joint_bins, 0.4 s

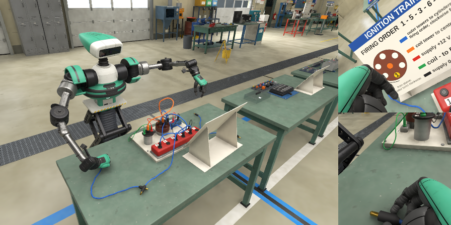R joints 70 39 -94 48 133 -93 -75, 415 -244 11, -63 2 -77, 2 100 1, 7, tips 18 32 123, 16 63 123, 6 44 65, -10 42 58, -22 41 53. L joints 105 85 -84 96 81 -70 21, 507 474 311, 0 -1 -100, -99 -14 0, 16, tips 15 -25 124, 15 -68 125, 7 -44 74, -10 -41 66, -21 -39 60. Torso joints 285. Base. Camera 1429 -570 917, -67 56 -48, 63 78 4

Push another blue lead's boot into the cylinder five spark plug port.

128 128 128 128 128 128 128 15 128 129 128 128 122 128 128 128 128 128 128 128 128 128 128 128 128 128 128 128 128 128 42 128 128 128 128 128 128 128 128 128 128 128 128 128 128 128 128 128 128 128
